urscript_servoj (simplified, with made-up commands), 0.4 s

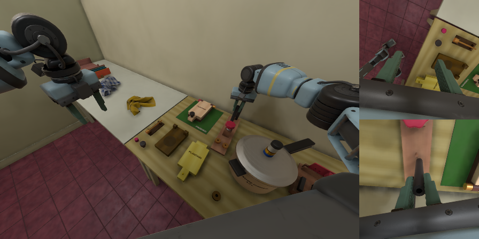R joints 114 42 -101 49 97 -81 39, 632 -445 132, -1 0 -100, 54 84 0, 18. L joints 128 37 -87 93 -79 100 105, 525 196 313, 0 0 -100, 75 -66 0, 60. Torso joints 421. Base. Head -12 45. Camera 186 -17 572, 69 -15 -71, -21 -98 0
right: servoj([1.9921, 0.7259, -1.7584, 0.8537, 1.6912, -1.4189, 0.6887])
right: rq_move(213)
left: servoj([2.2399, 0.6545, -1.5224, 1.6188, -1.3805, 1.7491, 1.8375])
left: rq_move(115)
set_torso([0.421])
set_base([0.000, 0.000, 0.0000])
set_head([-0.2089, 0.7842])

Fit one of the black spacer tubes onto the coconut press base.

right: servoj([2.1541, 0.7824, -1.7870, 0.9976, 1.7172, -1.5348, 0.7702])
right: rq_move(234)
left: servoj([2.2444, 0.6548, -1.5201, 1.6198, -1.3787, 1.7521, 1.8387])
set_torso([0.420])
set_head([-0.2063, 0.7839])
